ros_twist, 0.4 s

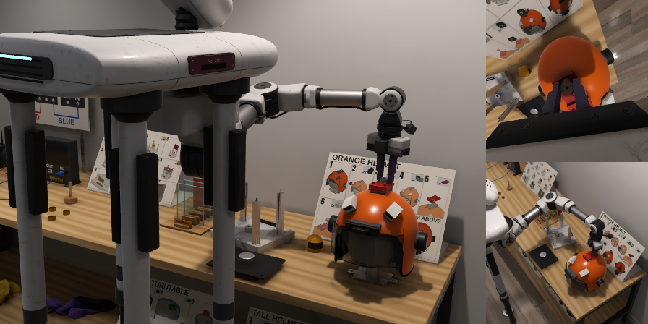R 699 -285 290, 0 0 -100, -17 -98 0, 23. Base. Camera -840 -854 752, 80 55 -26, 57 -82 2

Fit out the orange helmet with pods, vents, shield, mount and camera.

twist: {linear: {x: 0.000, y: 0.001, z: 0.000}, angular: {x: -0.01, y: -0.01, z: -2.11}}
gripper: {position: 0.000}
cmd_vel: {linear: {x: 0.000, y: 0.000}, angular: {z: 0.000}}
